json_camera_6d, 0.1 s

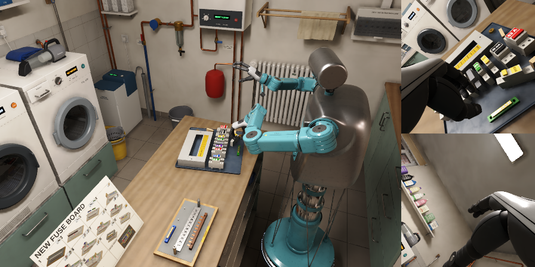R 213 -347 1711, -86 -6 51, -37 -61 -70, 96, tips 15 -12 123, 21 106 124, 4 106 125. L 221 21 1746, 3 81 58, 98 8 -17, 23, tips 15 -28 125, 21 -66 126, 4 -66 126. Base. Camera 2014, -3 -81 -58
{"right": {"position": [0.213, -0.347, 1.711], "rotation": [-0.353, 0.788, -0.505, -0.371, -0.613, -0.698], "gripper": 0.096, "thumb": [0.015, -0.012, 0.123], "index": [0.021, 0.106, 0.124], "middle": [0.004, 0.106, 0.125]}, "left": {"position": [0.221, 0.021, 1.746], "rotation": [0.189, -0.576, 0.795, 0.981, 0.085, -0.172], "gripper": 0.023, "thumb": [0.015, -0.028, 0.125], "index": [0.021, -0.066, 0.126], "middle": [0.004, -0.066, 0.126]}, "base": [0.000, 0.000, 0.000]}

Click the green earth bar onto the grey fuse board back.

{"right": {"position": [0.212, -0.347, 1.709], "rotation": [-0.354, 0.788, -0.503, -0.371, -0.612, -0.698], "gripper": 0.096, "thumb": [0.015, -0.012, 0.123], "index": [0.021, 0.106, 0.124], "middle": [0.004, 0.106, 0.125]}, "left": {"position": [0.221, 0.022, 1.745], "rotation": [0.189, -0.578, 0.793, 0.981, 0.084, -0.173], "gripper": 0.024, "thumb": [0.015, -0.027, 0.124], "index": [0.021, -0.066, 0.126], "middle": [0.004, -0.066, 0.126]}, "base": [-0.004, -0.013, -0.009]}
